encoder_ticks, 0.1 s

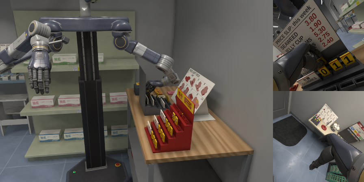R joints 44 80 -60 101 56 -96 44, 532 -191 415, 0 0 -100, 100 0 0, 96, tips 15 -12 123, 21 106 124, 4 106 125, -13 107 122, -28 104 102. L joints 66 63 116 58 -129 -109 138, -20 406 126, -6 -58 -81, 9 81 -58, 12, tips 15 -33 124, 24 -61 125, 7 -60 125, -10 -40 66, -21 -39 60. Torso joints 706. Base. Camera 1415 -48 700, -91 24 -35, 25 97 1
2544,2959,1368,3200,2685,952,2547,96,15,-12,123,21,106,124,4,106,125,-13,107,122,-28,104,102,2802,2762,3367,2706,583,812,3612,12,15,-33,124,24,-61,125,7,-60,125,-10,-40,66,-21,-39,60,706,0,0,2048

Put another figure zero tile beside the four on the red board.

2543,2959,1367,3199,2685,952,2547,96,15,-12,123,21,106,124,4,106,125,-13,107,122,-28,104,102,2790,2774,3373,2733,598,846,3609,12,15,-33,124,24,-61,125,6,-61,125,-10,-40,66,-21,-39,60,707,0,0,2048
